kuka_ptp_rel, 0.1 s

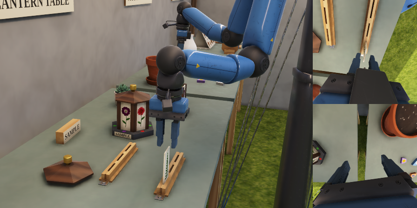R joints 40 11 103 0 -111 135, 408 -489 216, 5 -4 -100, 9 -99 5, 94. L joints 44 6 96 0 -103 -142, 362 489 140, 0 -1 -100, -99 14 0, 28. Torso joints 845. Base. Camera 279 1402 538, 12 -94 -30, -99 -14 4

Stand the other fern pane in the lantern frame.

R: PTP_REL {A1 -0.07, A2 -0.03, A3 0.08, A4 -0.03, A5 -0.03, A6 0.06}
L: PTP_REL {A1 0.03, A2 0.05, A3 -2.95, A4 0.01, A5 2.88, A6 -0.03}
